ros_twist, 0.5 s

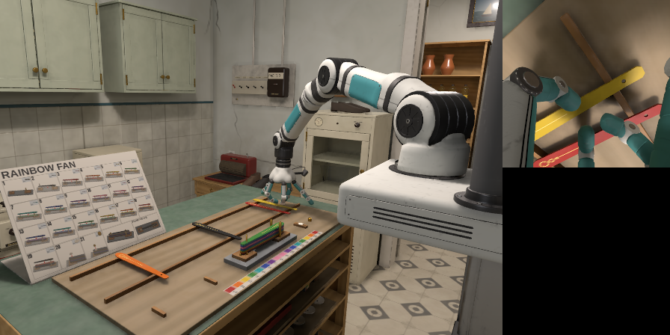R 628 -368 40, 0 0 -100, -2 100 0, 30, tips 0 -23 132, 113 -37 129, 14 18 133, -14 19 133, -113 -36 129. Base. Camera -70 803 480, 58 -79 -21, -81 -59 2

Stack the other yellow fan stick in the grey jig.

twist: {linear: {x: -0.001, y: 0.002, z: -0.039}, angular: {x: 0.00, y: 0.00, z: 0.00}}
gripper: {position: 0.018}
thumb: {thumb_x: 0.000, thumb_y: 0.011, thumb_z: 0.000}
index: {index_x: 0.000, index_y: 0.000, index_z: 0.000}
middle: {middle_x: -0.005, middle_y: -0.009, middle_z: 0.000}
ring: {ring_x: 0.007, ring_y: -0.009, ring_z: 0.000}
little: {little_x: 0.000, little_y: 0.000, little_z: 0.000}
cmd_vel: {linear: {x: 0.000, y: 0.000}, angular: {z: 0.000}}
